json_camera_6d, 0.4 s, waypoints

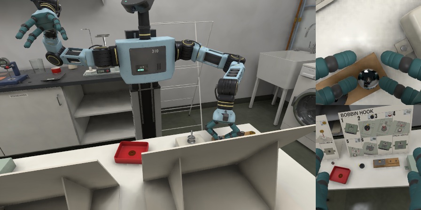R -396 -237 582, 24 83 -51, -97 24 -8, 112, tips 19 -66 131, 19 66 131, -19 66 131, -19 -66 131. L 258 147 691, -8 99 13, -95 -11 30, 25, tips 19 21 109, 19 -21 109, -19 -21 109, -19 21 109. Base. Camera 485, -4 -89 -46
{"right": {"position": [-0.396, -0.237, 0.582], "rotation": [-0.055, -0.508, -0.859, -0.968, 0.238, -0.079], "gripper": 0.112, "thumb": [0.019, -0.066, 0.131], "index": [0.019, 0.066, 0.131], "middle": [-0.019, 0.066, 0.131], "ring": [-0.019, -0.066, 0.131]}, "left": {"position": [0.258, 0.147, 0.691], "rotation": [-0.315, 0.099, -0.944, -0.946, -0.113, 0.303], "gripper": 0.025, "thumb": [0.019, 0.021, 0.109], "index": [0.019, -0.021, 0.109], "middle": [-0.019, -0.021, 0.109], "ring": [-0.019, 0.021, 0.109]}, "base": [0.000, 0.000, 0.000]}

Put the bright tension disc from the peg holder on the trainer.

{"right": {"position": [-0.396, -0.237, 0.582], "rotation": [-0.054, -0.508, -0.859, -0.968, 0.238, -0.079], "gripper": 0.112, "thumb": [0.019, -0.066, 0.131], "index": [0.019, 0.066, 0.131], "middle": [-0.019, 0.066, 0.131], "ring": [-0.019, -0.066, 0.131]}, "left": {"position": [0.258, 0.153, 0.694], "rotation": [-0.315, 0.099, -0.944, -0.946, -0.112, 0.304], "gripper": 0.011, "thumb": [0.019, 0.014, 0.109], "index": [0.019, -0.014, 0.109], "middle": [-0.019, -0.017, 0.109], "ring": [-0.019, 0.017, 0.109]}, "base": [0.000, 0.000, 0.000]}
